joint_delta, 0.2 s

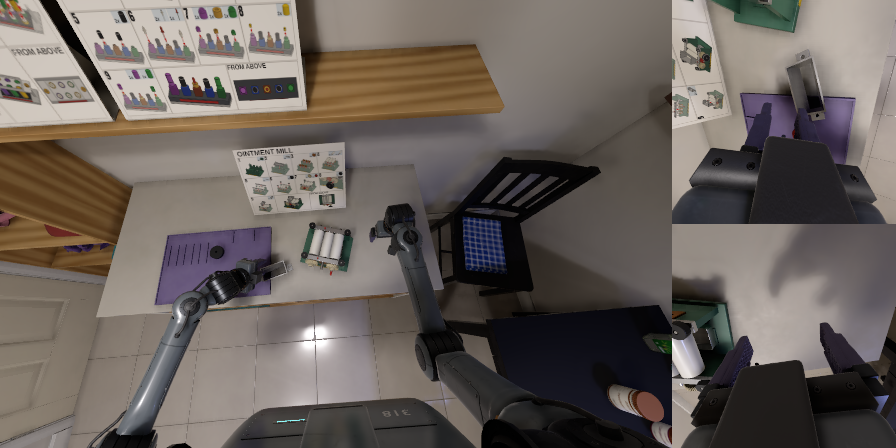R joints 6 -1 -5 86 -1 -92 6, 469 -208 120, 0 0 -100, 0 -100 0, 94. L joints -19 31 -6 110 -41 -47 -41, 380 258 133, 42 -19 -89, -86 21 -46, 34. Torso joints 636. Base. Camera 216 -3 943, 36 -2 -93, -6 -100 0

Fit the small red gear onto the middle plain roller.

L558478597393298574707500 B500500500
